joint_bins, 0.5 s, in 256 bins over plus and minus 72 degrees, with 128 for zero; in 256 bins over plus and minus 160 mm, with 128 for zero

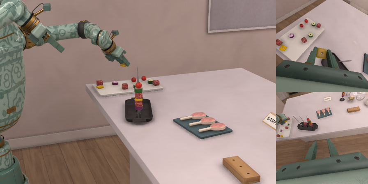R joints 113 46 -72 103 -107 86 -11, 525 -125 391, 48 52 -70, 74 -68 1, 34. L joints 100 57 -90 107 109 -145 -12, 515 423 201, 26 66 -71, 93 -36 0, 32. Torso joints 347. Base. Camera 1447 -1416 734, -40 86 -32, 91 42 -1

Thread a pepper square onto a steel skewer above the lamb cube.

128 128 128 128 128 128 128 79 121 119 146 131 109 145 87 71 128 128 128 128
